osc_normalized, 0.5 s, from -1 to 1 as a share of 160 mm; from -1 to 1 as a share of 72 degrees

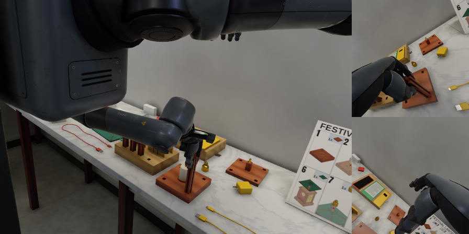R 552 -118 502, 0 0 -100, 100 0 0, 96, tips 17 -13 122, 29 106 123, 6 107 125, -18 107 121. L 396 -153 134, 4 0 -100, -99 -16 -4, 3, tips 17 -36 122, 25 -63 125, 6 -48 124, -14 -43 56. Base. Camera -208 -432 537, 81 47 -36, 53 -84 10

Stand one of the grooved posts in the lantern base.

[0.000, 0.000, 0.000, 0.000, 0.000, 0.000, -1.00, 0.000, 0.000, 0.000, 0.000, 0.000, 0.000, 0.000, 0.000, 0.000, 0.000, 0.000, 0.000, 0.000, 0.001, 0.004, 0.001, -0.002, 0.009, 0.80, -0.014, 0.087, 0.023, 0.007, -0.093, 0.023, 0.000, -0.016, 0.000, 0.000, 0.000, 0.000, 0.000, 0.000, 0.000]
